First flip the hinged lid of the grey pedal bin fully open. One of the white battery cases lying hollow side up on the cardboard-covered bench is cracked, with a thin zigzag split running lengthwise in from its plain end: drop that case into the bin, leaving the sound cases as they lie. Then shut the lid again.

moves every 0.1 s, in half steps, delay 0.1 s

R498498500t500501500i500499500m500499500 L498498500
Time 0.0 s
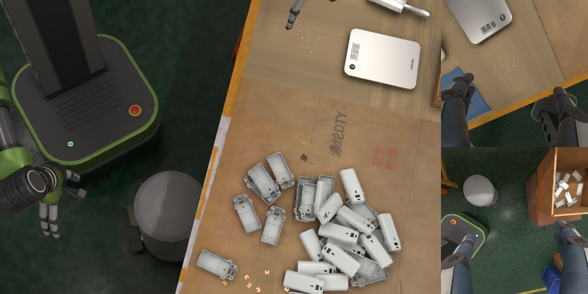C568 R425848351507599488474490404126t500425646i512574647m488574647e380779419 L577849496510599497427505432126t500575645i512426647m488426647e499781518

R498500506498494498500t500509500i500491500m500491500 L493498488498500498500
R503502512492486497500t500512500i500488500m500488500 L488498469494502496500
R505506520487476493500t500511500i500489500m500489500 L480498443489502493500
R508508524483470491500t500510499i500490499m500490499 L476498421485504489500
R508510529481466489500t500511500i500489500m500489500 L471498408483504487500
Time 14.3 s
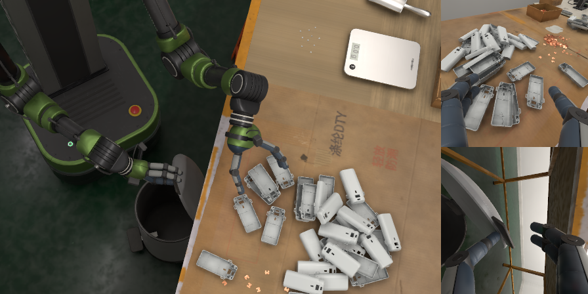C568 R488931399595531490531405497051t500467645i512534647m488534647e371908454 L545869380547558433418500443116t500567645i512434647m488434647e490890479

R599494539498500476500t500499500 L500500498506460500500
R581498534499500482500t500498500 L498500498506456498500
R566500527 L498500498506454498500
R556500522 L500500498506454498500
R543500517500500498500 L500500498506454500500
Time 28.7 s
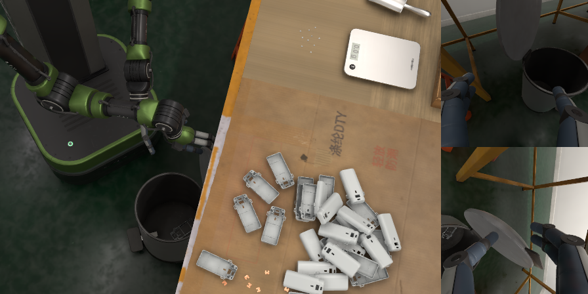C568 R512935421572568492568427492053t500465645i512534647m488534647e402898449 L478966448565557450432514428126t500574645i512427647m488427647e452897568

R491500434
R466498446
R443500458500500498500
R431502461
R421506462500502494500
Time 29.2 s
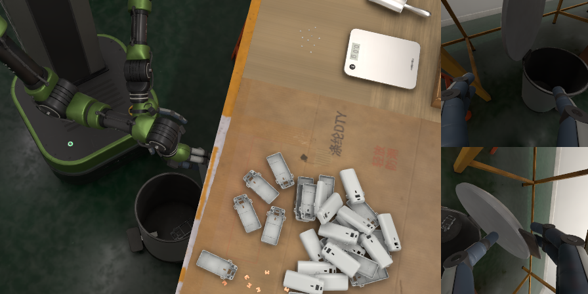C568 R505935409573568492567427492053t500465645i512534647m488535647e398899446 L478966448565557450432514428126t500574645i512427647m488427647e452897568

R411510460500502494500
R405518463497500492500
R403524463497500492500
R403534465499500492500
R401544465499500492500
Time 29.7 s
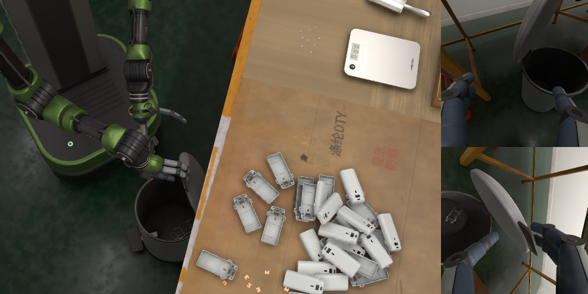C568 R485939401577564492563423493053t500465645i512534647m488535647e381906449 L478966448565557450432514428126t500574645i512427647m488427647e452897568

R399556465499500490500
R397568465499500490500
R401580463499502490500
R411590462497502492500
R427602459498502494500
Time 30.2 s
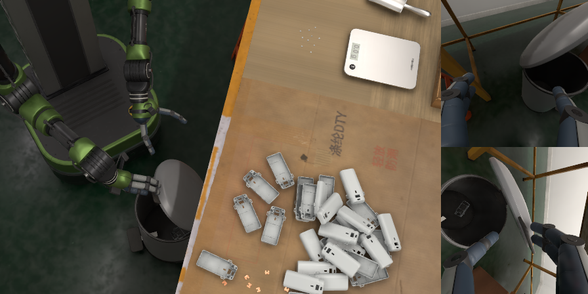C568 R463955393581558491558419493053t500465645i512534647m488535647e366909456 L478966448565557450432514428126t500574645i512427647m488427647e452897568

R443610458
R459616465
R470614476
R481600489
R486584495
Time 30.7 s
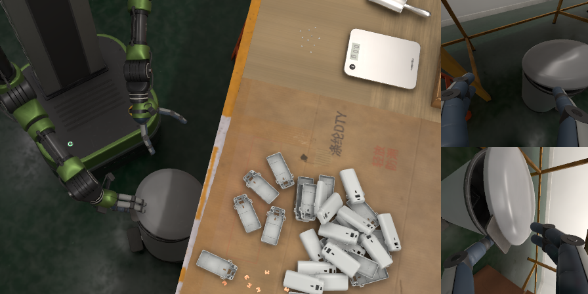C568 R454979386582557491556418493054t500464645i512534647m488535647e366909454 L478966448565557450432514428126t500574645i512427647m488427647e452897568

R488568497
R484556495
R465536488
R451516483
R457504487
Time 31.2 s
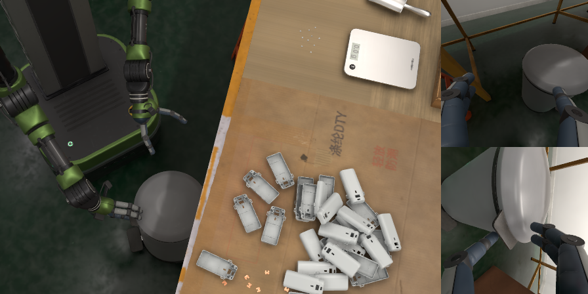C568 R449991384582557491556418493054t500464646i512534647m488535647e367908452 L478966448565557450432514428126t500574645i512427647m488427647e452897568

hold
hold
hold
R500498500
R498494500t500496500i500505500m500504500
R491476493t500488500i500513500m500513500
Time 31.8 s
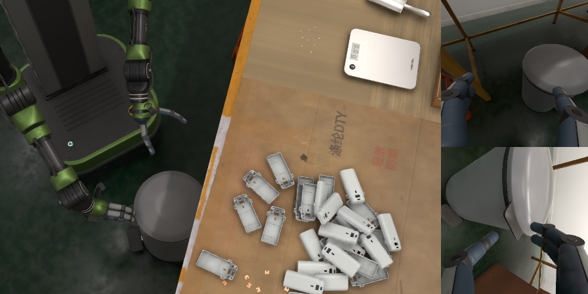C568 R446991383582557491557418493054t500464646i512534647m488535647e366908452 L478966448565557450432514428126t500574645i512427647m488427647e452897568

R483454485t500480500i500521500m500521500
R478426475t500481500i500520500m500520500
R478406470
R481394465
R485392465
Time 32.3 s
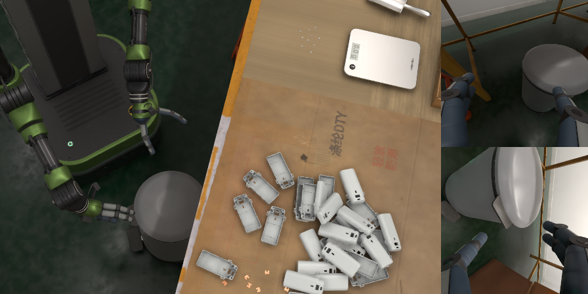C568 R442977379581557490557418493098t500442646i512557647m488557647e364909455 L478966448565557450432514428126t500574645i512427647m488427647e452897568

R490406471t500499500
R492426476
R495456486
hold
hold
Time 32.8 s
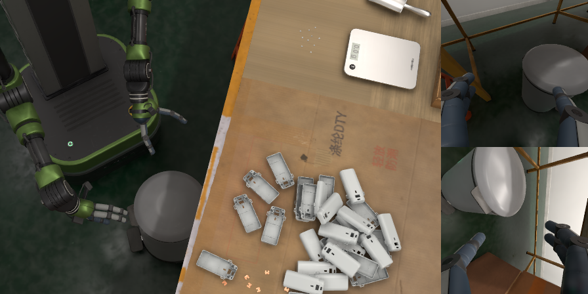C568 R440961374581557490557418493100t500441646i512558647m488558647e364909454 L478966448565557450432514428126t500574645i512427647m488427647e452897568

hold
hold
hold
hold
hold
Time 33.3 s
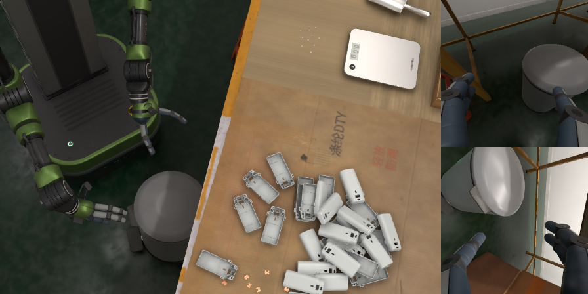C568 R440961374582557491557418493100t500441646i512558647m488558647e364909454 L478966448565557450432514428126t500574645i512427647m488427647e452897568

hold
hold
hold
hold
hold
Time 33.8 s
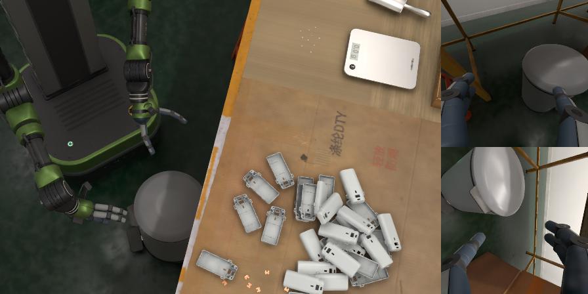C568 R440961374582557491557418493100t500441646i512558647m488558647e364909454 L478966448565557450432514428126t500574645i512427647m488427647e452897568

done
